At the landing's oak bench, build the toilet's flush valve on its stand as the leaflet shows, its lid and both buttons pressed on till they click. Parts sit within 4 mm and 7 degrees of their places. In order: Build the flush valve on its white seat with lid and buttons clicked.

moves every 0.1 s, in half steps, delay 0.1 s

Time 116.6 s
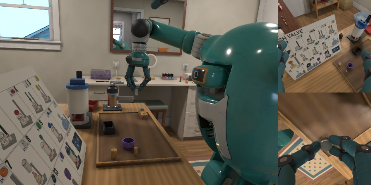C513 R494538445500600500414500551013t500485645i512515646m488515646e506476518 L500478342424556531540504592126t500575645i512426647m488426647e589485279

R420448455500520500500
R413450462500522500500
R410454472498522501500
R408458483500522503500e485484452
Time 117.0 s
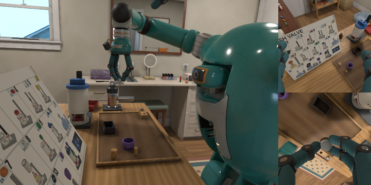C513 R477527436501600500423501564013t500485645i512515646m488515646e501473506 L500478342424556531540504592126t500575645i512426647m488426647e589485279

R404460491501522502500
R402464502501522502500
R402470512500524503500
R409480525500524503500
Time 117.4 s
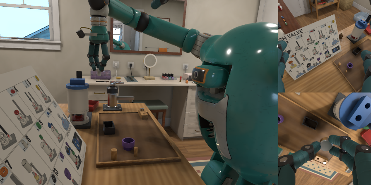C513 R456518436501600499435501576013t500485645i512515646m488515646e497472496 L500478342424556531540504592126t500575645i512426647m488426647e589485279

R422492532501522502500
R451512524501514502500
R477526512
R494532505500502503500
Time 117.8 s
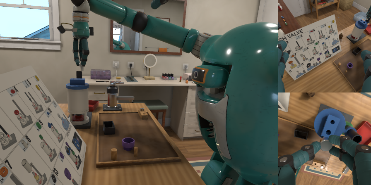C513 R443518441501600499445501584013t500485645i512515646m488515646e496474492 L500478342424556531540504592126t500575645i512426647m488426647e589485279

R500528503
R500518500
hold
hold
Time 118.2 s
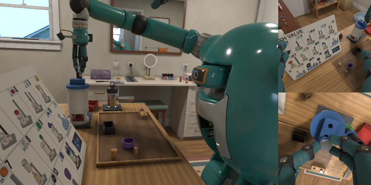C513 R442523441500600499446501584013t500485645i512515646m488515646e495476493 L500478342424556531540504592126t500575645i512426647m488426647e589485279

hold
R500502500502500496500
R500502500502500493500
R500504500503500490500
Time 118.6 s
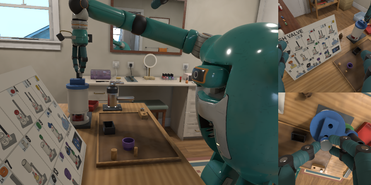C513 R442523441503600500446501584013t500485645i512515646m488515646e495476491 L500478342424556531540504592126t500575645i512426647m488426647e589485279

R500504500505500489500
R500506500504500492500
R498504501504500495500
R501508502
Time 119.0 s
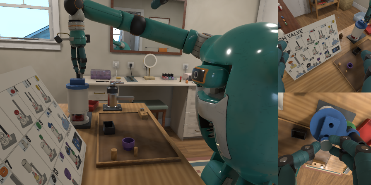C513 R442524441509600503446503584013t500485645i512515646m488515646e494477487 L500478342424556531540504592126t500575645i512426647m488426647e589485279

R500512500e500498497
R500512500
R500512500
hold
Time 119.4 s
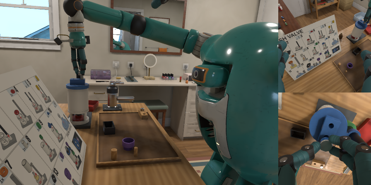C513 R442526441509600503446502584013t500485644i512515646m488515646e494477487 L500478342424556531540504592126t500575645i512426647m488426647e589485279

hold
hold
hold
R500498500
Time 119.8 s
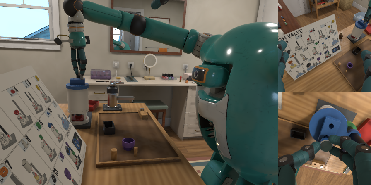C513 R442526441509600503446502584013t500485644i512515646m488515646e494477487 L500478342424556531540503592126t500575645i512426647m488426647e589485279

R500488500
R500488500
hold
hold
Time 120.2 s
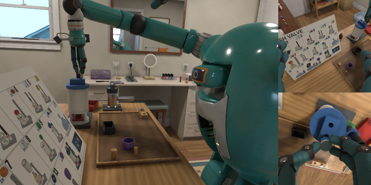C513 R442524441509600503446502584013t500485644i512515646m488515646e494476487 L500478342424556531540504592126t500575645i512426647m488426647e589485279

hold
R500500500500500503500
R500500500499500506500
R501498502499500508500
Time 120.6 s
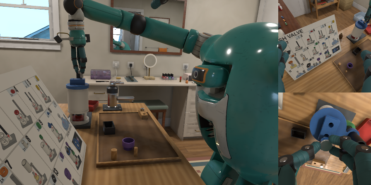C513 R442524441507600503446502584013t500485644i512515646m488515646e494476488 L500478342424556531540504592126t500575645i512426647m488426647e589485279

R501500502499500508500
R500500500499500508500
R500500500500500507500
R500500500500500507500
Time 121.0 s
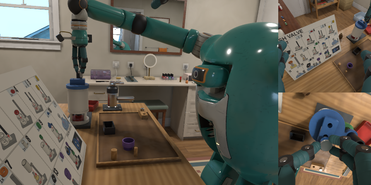C513 R442524441501600502446499584013t500485644i512515646m488515646e495475491 L500478342424556531540504592126t500575645i512426647m488426647e589485279

R501500502499500506500
hold
hold
hold
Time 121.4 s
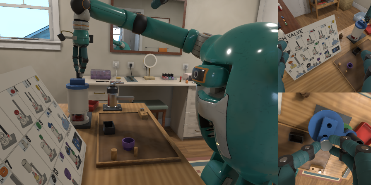C513 R442523442498600502446497584013t500485644i512515646m488515646e496475493 L500478342424556531540504592126t500575645i512426647m488426647e589485279

R499506498
R499512498501498502500
R499514498
R500512500500500500500
R500512500
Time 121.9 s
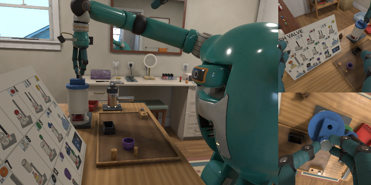C513 R442526441497600502445497584013t500485644i512515646m488515646e495476493 L500478342424556531540504592126t500575645i512426647m488426647e589485279

R500510500
R502506499
hold
Rt500521490i500480491m500481491
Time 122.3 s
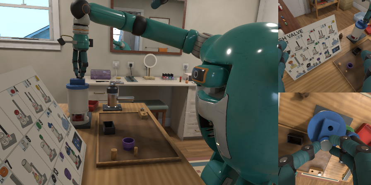C513 R442527441498600502445497584013t500485644i512515646m488515646e495477493 L500478342424556531540504592126t500575645i512426647m488426647e589485279

hold
R500502500
R498506501
R498510501
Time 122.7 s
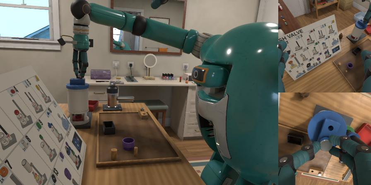C513 R442528441498600502445497584013t500485645i512515646m488515646e495477493 L500478342424556531540504592126t500575645i512426647m488426647e589485279

R498510501
R500510500
hold
hold
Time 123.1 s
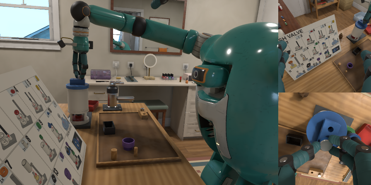C513 R442529441498600502445497584013t500485645i512515646m488515646e495478494 L500478342424556531540504592126t500575645i512426647m488426647e589485279

hold
Rt500511496i500490496m500491497
Rt500500501i500499500m500499500
Rt500499500i500501500m500501500
Rt500498500i500502500m500502500
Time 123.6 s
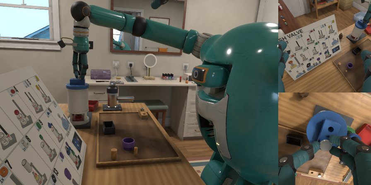C513 R442529441498600502445497584017t500483645i512517647m488517646e495478494 L500478342424556531540504592126t500575645i512426647m488426647e589485279

Rt500497499i500503500m500503500
Rt500495500i500506500m500505500
Rt500495500i500506500m500506500
Rm500504500
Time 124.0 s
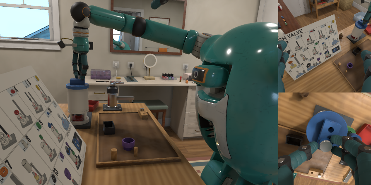C513 R442530441498600502445497584026t500478645i512521646m488521646e495478494 L500478342424556531540504592126t500575645i512426647m488426647e589485279

Ri500502500
hold
R500498500
R500492500
R500490500
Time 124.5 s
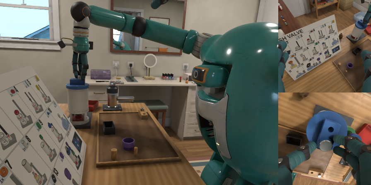C513 R442529441498600502445497584030t500477645i512523647m488523646e495477494 L500478342424556531540504592126t500575645i512426647m488426647e589485279

R500494500
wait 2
Rt500504500i500495500m500495500
hold
Rt500504500i500495500
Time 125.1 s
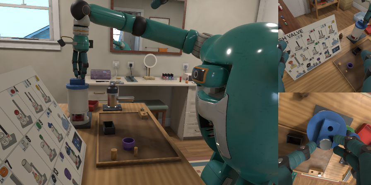C513 R442528441498600502445497584026t500479645i512521647m488521646e495477494 L500478342424556531540504592126t500575645i512426647m488426647e589485279

Rt500504500i500495500m500495500
Rt500504500i500495500
Rt500504500i500495500m500495500
Rt500503499i500497499m500497499
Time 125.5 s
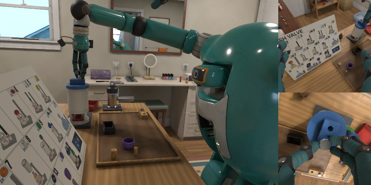C513 R442528441498600502445497584017t500483646i512516647m488516647e495477494 L500478342424556531540504592126t500575645i512426647m488426647e589485279

Rt500512495i500491496m500491496
Rt500521490i500484493m500485493
Rt500523488i500482492m500483492
R500504500t500519491i500485494m500485494
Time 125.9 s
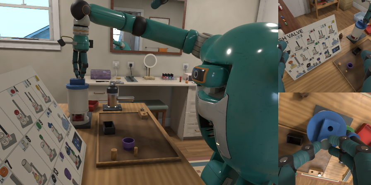C513 R442528441498600502445497584011t500486644i512514646m488514645e495477494 L500478342424556531540504592126t500575645i512426647m488426647e589485279

R499510498
R499514498
R500518500
R500520500
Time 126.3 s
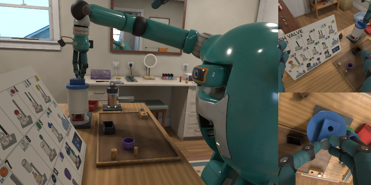C513 R442529441497600502446496584011t500486644i512514646m488514645e495477494 L500478342424556531540504592126t500575645i512426647m488426647e589485279

hold
R500516500
R500508500
R500502500
R500496500
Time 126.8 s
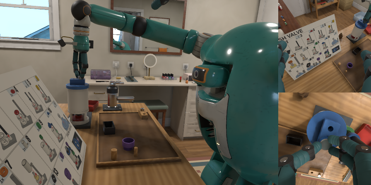C513 R442528441497600503445496584011t500486644i512514646m488514645e495477493 L500479342424557531540503592126t500575645i512426647m488426647e589485279

R500492500
Rt500513494i500487495m500487495
hold
Rt500511495
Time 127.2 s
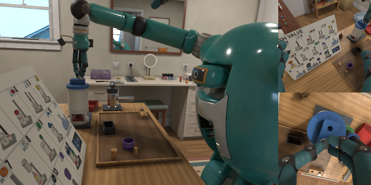C513 R442528441498600502445497584005t500490643i512512646m488513646e495477493 L500478342424556531540504592126t500575645i512426647m488426647e589485279

Rt500512494i500488495m500487495
Rt500510495i500490495m500489495
Rt500501499i500498498m500497498
Rt500490502i500508500m500507500
Rt500486503i500511501m500510501
Rt500487503i500511502m500511502
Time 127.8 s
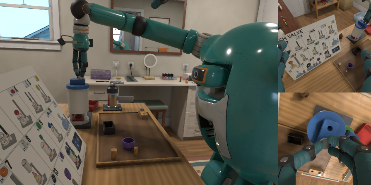C513 R442527441498600502445497584018t500482644i512517646m488517646e495477493 L500478342424556531540504592126t500575645i512426647m488426647e589485279

Ri500506501m500506501
Rt500498500m500502500
hold
R500504500
R498512501
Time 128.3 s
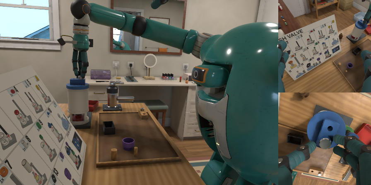C513 R442528441498600502445497584030t500476645i512523647m488523646e495477493 L500478342424556531540504592126t500575645i512426647m488426647e589485279

R498514501
hold
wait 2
Rt500505500i500495500m500495500
hold
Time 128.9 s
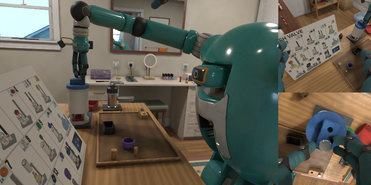C513 R442529441498600502445497584030t500476645i512523647m488523646e495478494 L500478342424556531540504592126t500575645i512426647m488426647e589485279

Rt500505500i500495500m500495500
Rt500505500i500495500m500495500
Rt500505500i500495500m500495500
Rt500499500i500495500m500499500
